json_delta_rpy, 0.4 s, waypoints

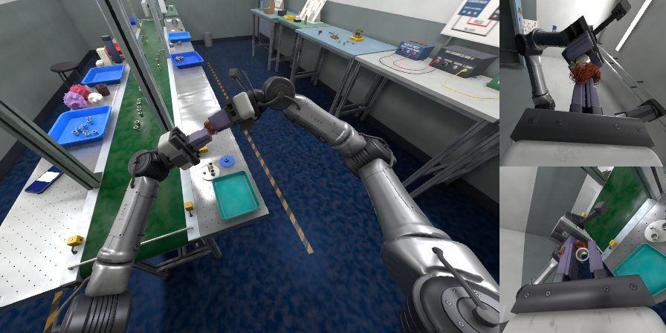R 568 -209 324, 41 83 -39, 49 -56 -67, 21. L 549 -164 318, -33 -86 38, 27 30 91, 1. Base. Head -38 50. Camera 220 -48 592, 50 -40 -77, -62 -79 0

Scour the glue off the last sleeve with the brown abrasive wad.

{"right": {"position": {"x": -0.1, "y": 5.1, "z": -1.4}, "rotation": {"roll": 17.6, "pitch": 49.5, "yaw": -15.4}, "grip": 0.00}, "left": {"position": {"x": -2.1, "y": -11.2, "z": -15.7}, "rotation": {"roll": -12.3, "pitch": -19.4, "yaw": 12.1}}, "base": {"forward": 0.1, "left": 0.1, "turn_left": 0.0}, "head": {"pan": 0.1, "tilt": 0.0}}
